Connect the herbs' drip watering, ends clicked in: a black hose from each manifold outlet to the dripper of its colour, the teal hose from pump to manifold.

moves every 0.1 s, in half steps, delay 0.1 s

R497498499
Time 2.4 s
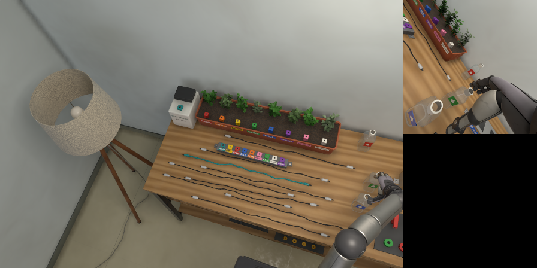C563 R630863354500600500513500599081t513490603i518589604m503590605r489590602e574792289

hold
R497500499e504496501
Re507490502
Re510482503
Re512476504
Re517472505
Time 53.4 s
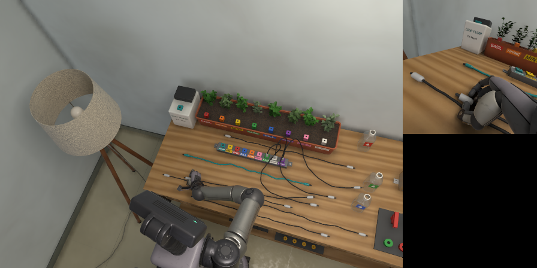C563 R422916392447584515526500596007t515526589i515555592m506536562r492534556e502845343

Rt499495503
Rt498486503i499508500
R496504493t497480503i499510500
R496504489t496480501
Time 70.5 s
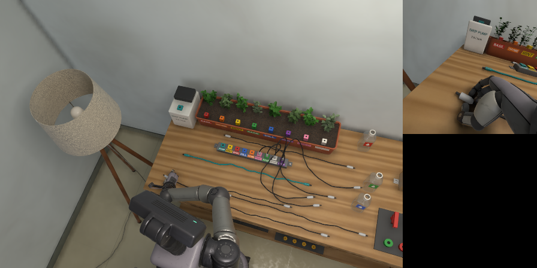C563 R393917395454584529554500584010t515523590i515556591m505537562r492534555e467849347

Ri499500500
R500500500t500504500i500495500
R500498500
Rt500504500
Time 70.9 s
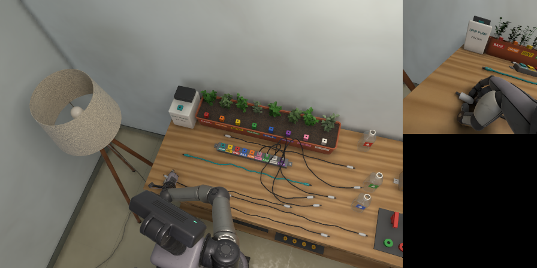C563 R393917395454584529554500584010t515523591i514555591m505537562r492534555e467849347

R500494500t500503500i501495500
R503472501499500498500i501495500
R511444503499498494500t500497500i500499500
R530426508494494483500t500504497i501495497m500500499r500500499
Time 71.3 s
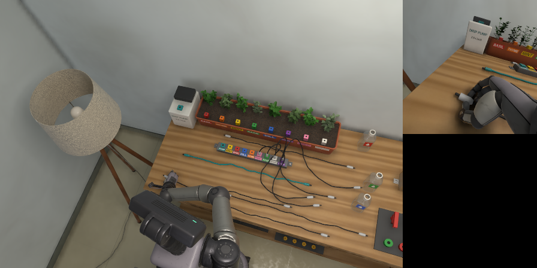C563 R393916395454584529554500584003t515527591i515550592m505537562r492534555e467848347

R555424514491492470500t501511494i502489493m500500497r500500497
R571430518489490462500t502516492i503486491
R581440522489488458500m500500497
R586450523488488456500t502515493i503486492m500500497r500500498e540440513
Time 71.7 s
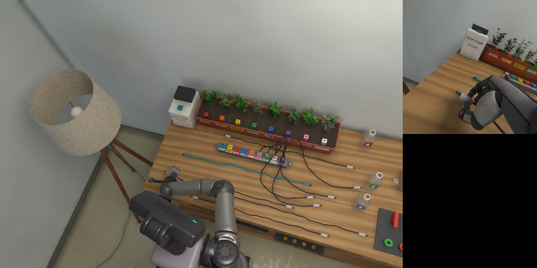C563 R401904397465591524550497586002t515528589i516547591m505537560r492534553e473838351

R590460525488488453500r500500498e536446509
R593470526487488454500m500500497r500500498e534454505
R594478525487488454500i503486491r500500498
R597484526487488454500
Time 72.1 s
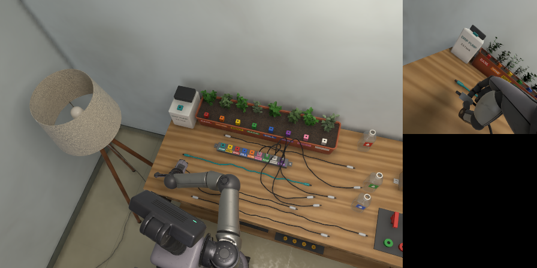C563 R417897401488598516542491590001t515528590i515547591m505537557r492534551e480829353

R599488525488488453500m500500498r500500498
R598488527489488455500
R598490527488488456500
R598490527488490456500m500501499r500501499
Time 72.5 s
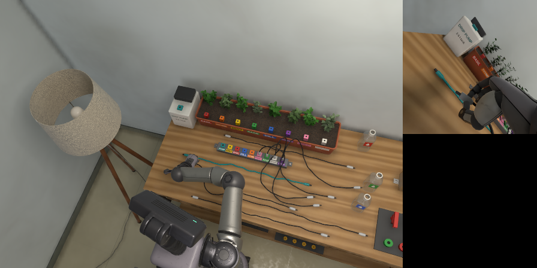C563 R434895405513599509533488594001t515528590i516547591m505537554r492534549e484822353

R599492525487490454500
R599492525488490453500
R599492525487488454500e517488497
R599492525488488456500m500500499r500501499e515492498
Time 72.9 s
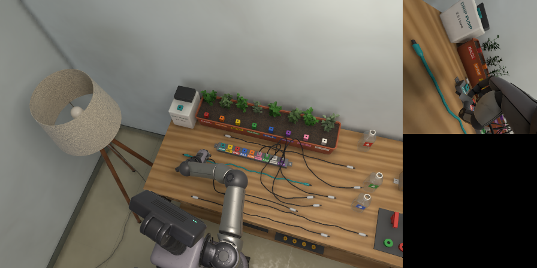C563 R451894409537593503524487596002t515528590i516547591m505538553r492535548e487817353

R600492526488488456500
R600492526489488455500
R599494525488488453500
R598494523488488453500
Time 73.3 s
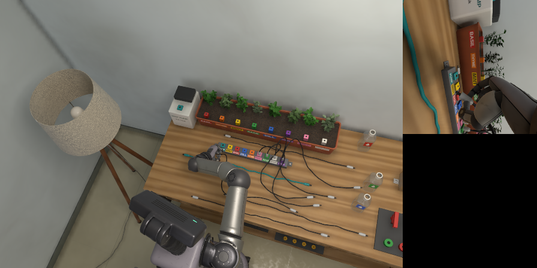C563 R469892413559580500514490598002t515528590i516547591m506538552r492536547e489816352

R599494525488488456500
R600494526488488456500
R602498525488488456500
R599508522490490460500
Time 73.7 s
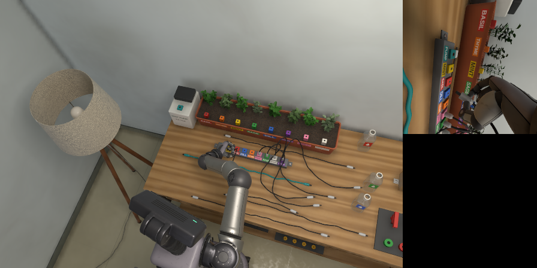C563 R486891418578563499505495600002t515528590i516547591m506538552r492536547e490815352

R593520519491492466500
R576532515494494478500
R557538510
R535530504500498496500
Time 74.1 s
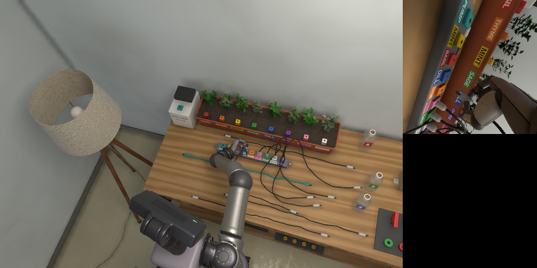C563 R502893421589545500500500600002t515528590i516547591m506538552r492536547e491819352

R517518501
hold
hold
hold
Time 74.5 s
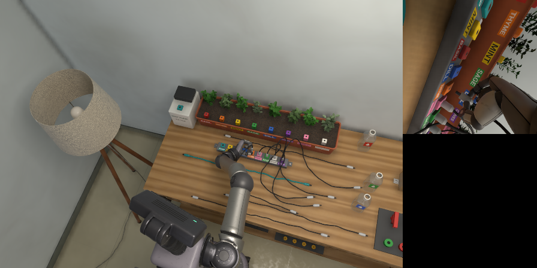C563 R507898422590544501499500600002t515528590i516547591m506538552r492536547e492822352

hold
hold
R496498498
R496496498
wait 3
R499502498502500492500
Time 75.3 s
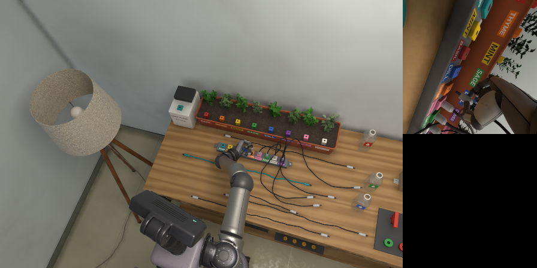C563 R507897422590544501499500600002t515528590i516547591m506538552r492536547e492822352

R499506498505500485500
R497514499506500483500
R497518499505500485500
R497520499
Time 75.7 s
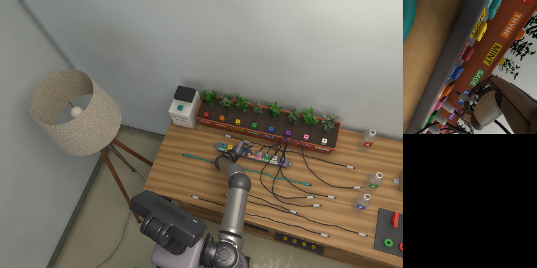C563 R507899422593537502499498600002t515528590i516547591m506538552r492536547e489825352

R497516499501500495500
R499512498
R499510498
R499508498
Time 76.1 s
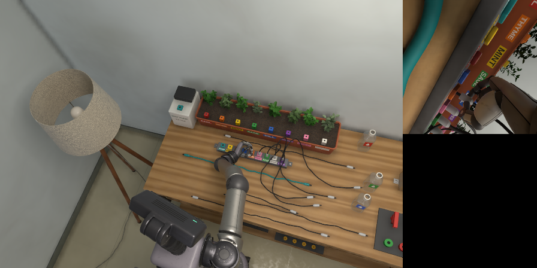C563 R507901422594534502499497600002t515528590i516547591m506538552r492536547e487829352

R499508498
R499508498
hold
hold
